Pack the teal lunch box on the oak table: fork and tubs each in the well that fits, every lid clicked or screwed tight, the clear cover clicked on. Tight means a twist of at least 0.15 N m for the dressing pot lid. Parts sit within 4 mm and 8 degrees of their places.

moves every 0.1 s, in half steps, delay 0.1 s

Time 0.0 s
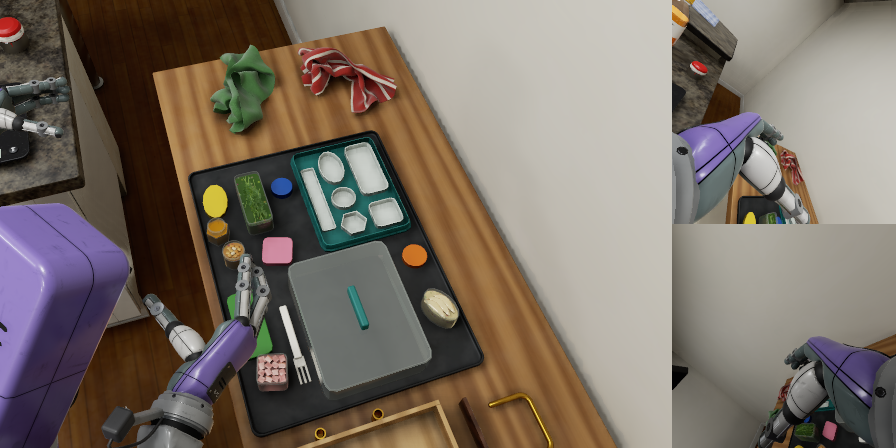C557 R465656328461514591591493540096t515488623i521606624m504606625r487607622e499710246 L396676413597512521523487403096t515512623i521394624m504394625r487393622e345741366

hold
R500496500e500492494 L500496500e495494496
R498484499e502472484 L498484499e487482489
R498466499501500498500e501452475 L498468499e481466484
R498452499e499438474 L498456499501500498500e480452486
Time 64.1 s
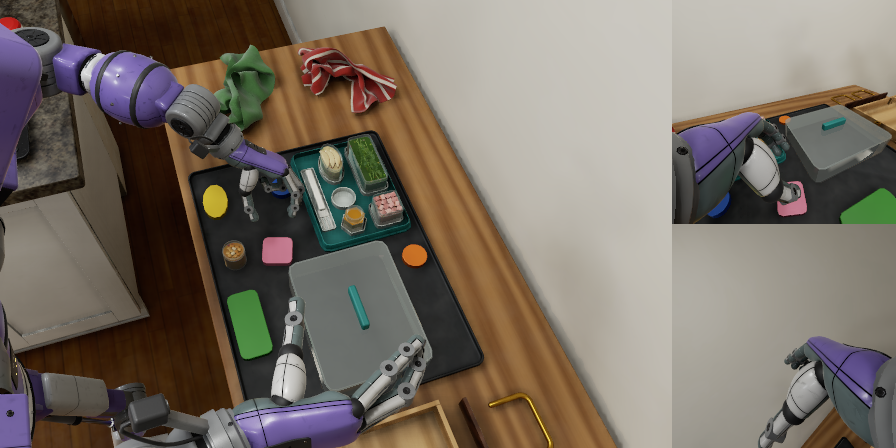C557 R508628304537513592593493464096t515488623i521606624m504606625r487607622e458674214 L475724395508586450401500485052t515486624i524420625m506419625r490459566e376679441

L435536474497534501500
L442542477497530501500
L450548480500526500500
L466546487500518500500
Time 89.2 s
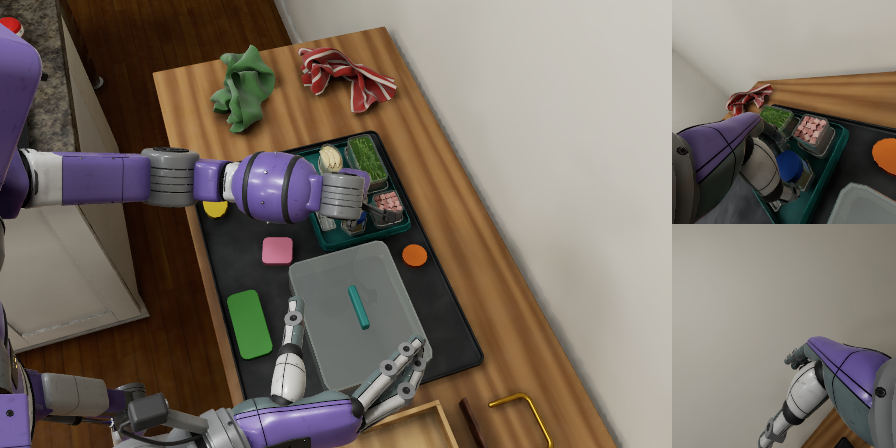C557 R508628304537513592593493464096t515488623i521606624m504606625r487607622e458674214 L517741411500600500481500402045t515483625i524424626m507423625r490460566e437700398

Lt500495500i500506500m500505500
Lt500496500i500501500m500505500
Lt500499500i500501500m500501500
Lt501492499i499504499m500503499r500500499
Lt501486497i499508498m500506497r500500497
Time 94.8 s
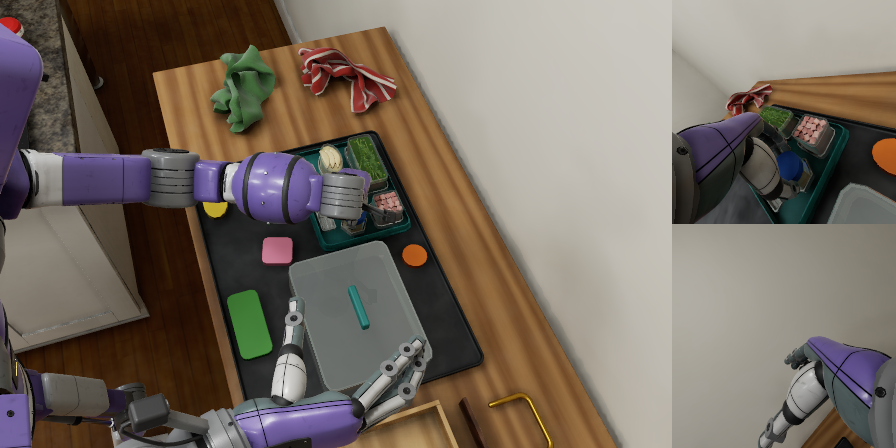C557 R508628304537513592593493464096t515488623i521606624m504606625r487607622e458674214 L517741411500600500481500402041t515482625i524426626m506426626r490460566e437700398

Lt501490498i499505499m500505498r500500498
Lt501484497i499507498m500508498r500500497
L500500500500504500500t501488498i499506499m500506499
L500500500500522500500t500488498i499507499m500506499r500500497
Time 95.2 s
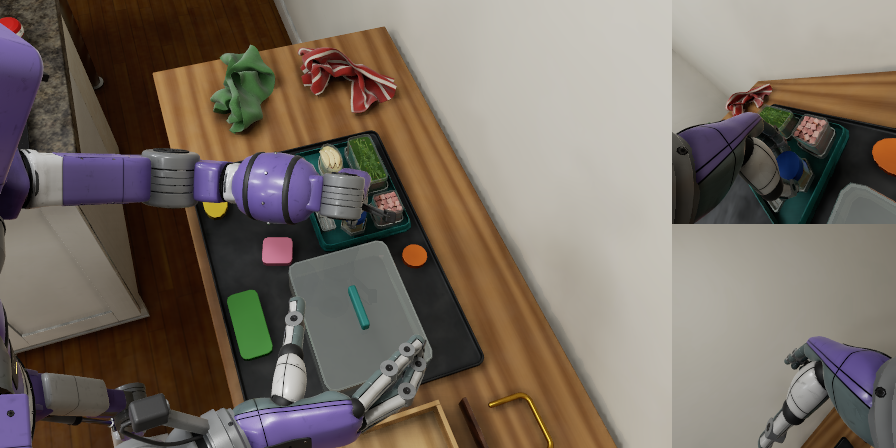C557 R508628304537513592593493464096t515488623i521606624m504606625r487607622e458674214 L517742411500600500481500402039t515480624i524426625m507427625r490460564e437700398

L500500500500542500500m500507498r500500497e470508538
L498500499500560500500t500488498i499508499
L498500499498572499500r500500497
L498502499498578499500t500486497
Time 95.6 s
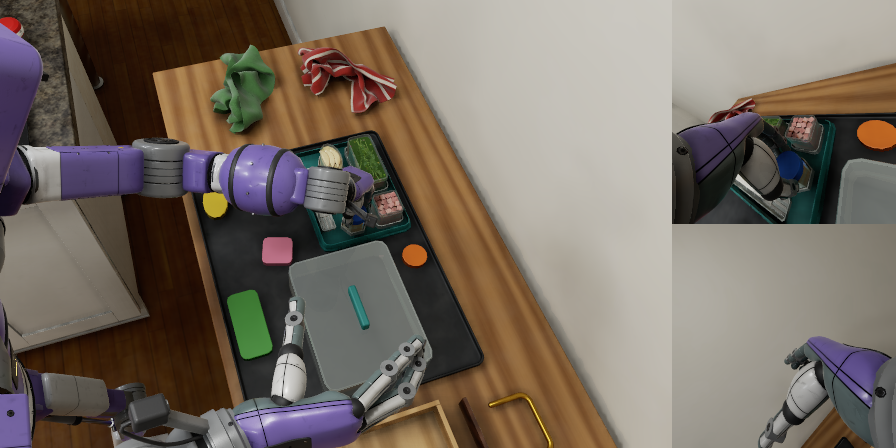C557 R508628304537513592593493464096t515488623i521606624m504606625r487607622e458674214 L517742411500600500444500417038t515480624i524427626m507427625r490460560e429702407

L500502500498578499500t501484497i499509498m500508498r500499497
L500500500498578499500t501483497i499510498e459488549
L498500499497578501500m500509498r500499498
L498500499497578501500r500499499
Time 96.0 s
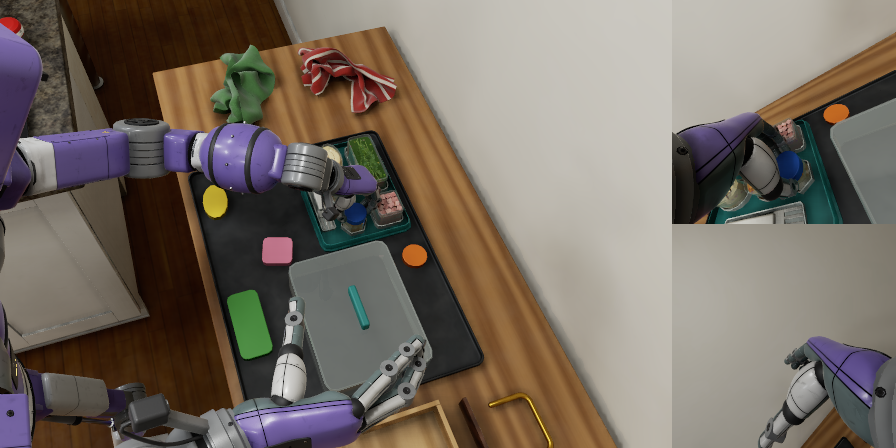C557 R508627304537513592593493464096t515488623i521606624m504606625r487607622e457674214 L517742411500600500409500459038t515480624i524427626m507427625r490459557e421701417

L498500499498576499500r500499499
L498500499498568499500
L499500502498560499500
L499500502497554501500
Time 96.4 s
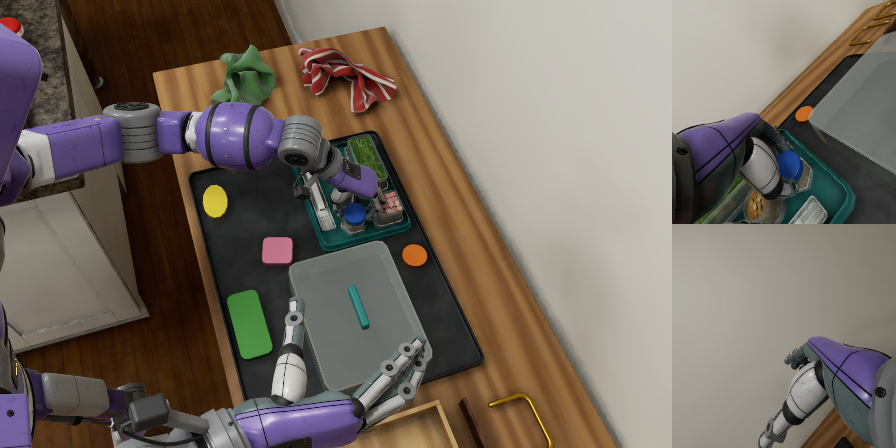C557 R508628304537513592593493464096t515488623i521606624m504606625r487607622e458674214 L517742411500600500400500508038t516479624i524427626m506427625r490458556e419698421

L499500502499552502500
L498500499500552500500t497484496r500499500
L498500499498554499500
L498500499497554501500
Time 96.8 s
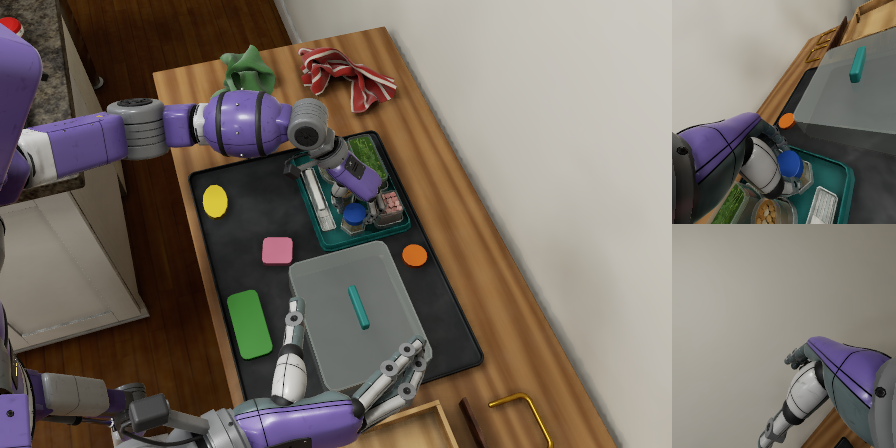C557 R508628304537513592593493464096t515488623i521606624m504606625r487607622e458674214 L517742411501600500408501539037t519479624i524427626m506428625r490457556e422696420

L500500500499552502500t494485496
L500500500500534500500
hold
Lt492485496
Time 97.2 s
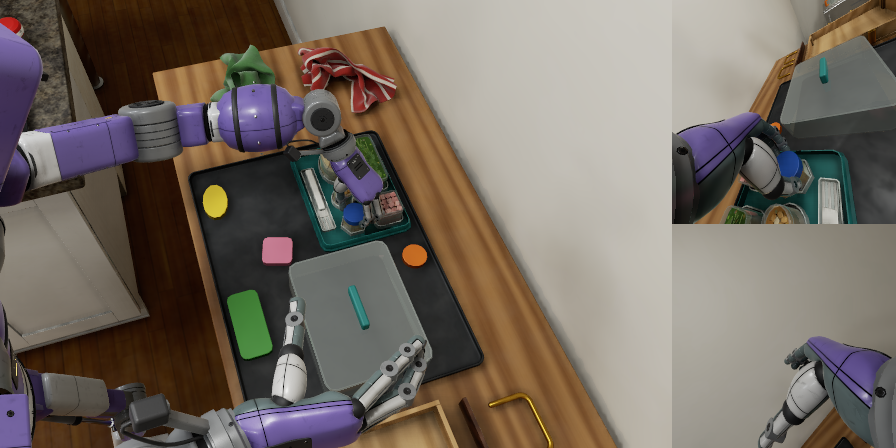C557 R508628304537513592593493464096t515488623i521606624m504606625r487607622e458674214 L517742411500600499423501563036t519479624i524427626m506428625r490457556e428692416

L499500502502502501500
L499500502502504501500
L499500502500514500500t491485496
L499500502500522500500
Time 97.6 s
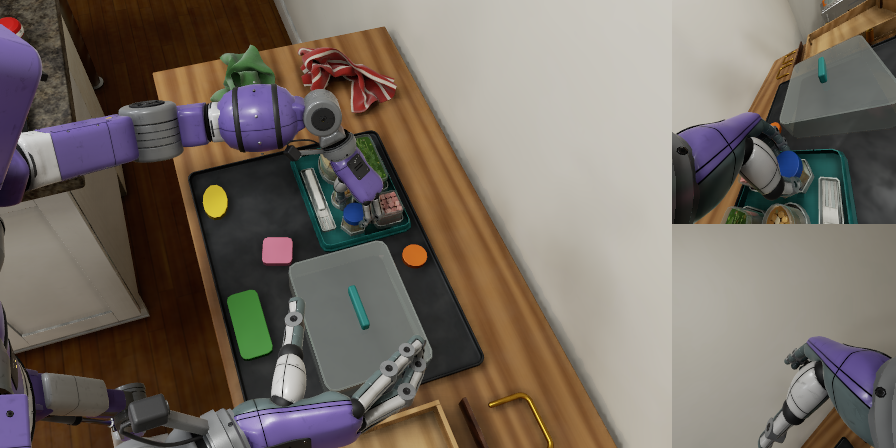C557 R508628304537513592593493464096t515488623i521606624m504606625r487607622e458674214 L517742411500600500425500566036t519479624i524427626m506428625r490457556e429692416

L500500500500518500500t490485496
L500498500500510500500
hold
hold
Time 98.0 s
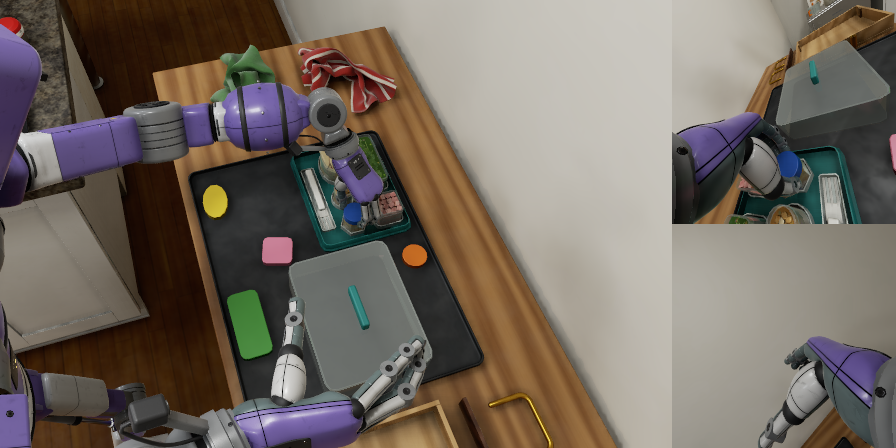C557 R508628304537513592593493464096t515488623i521606624m504606625r487607622e458674214 L517742411500600500430500571036t519479624i524428625m506428626r490457556e431690414

Lt494489498i500506499m501506498
Lt497496500i500502500m500502500
Lt500501500i500499500m500499500
Lt499501500i500499500m500499500
Lt499502500i500498500m500498500
Lt499502500i500498500m500498500
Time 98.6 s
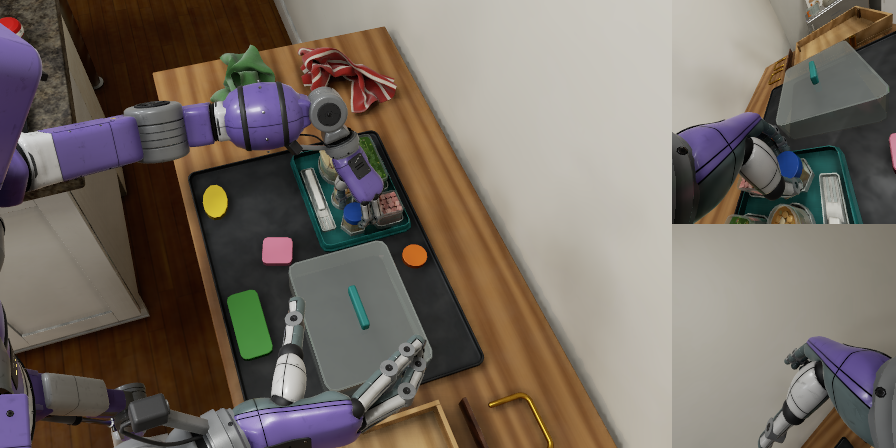C557 R508627304537513592593493464096t515488623i521606624m504606625r487607622e458674214 L517742411500600500430500572040t520481624i524426626m506426626r490457556e432690414

Lt499505500i500495500m500494500r500501501
Lt497505500r500501505
Lt496503500r500503507
Lm500499500r500502507
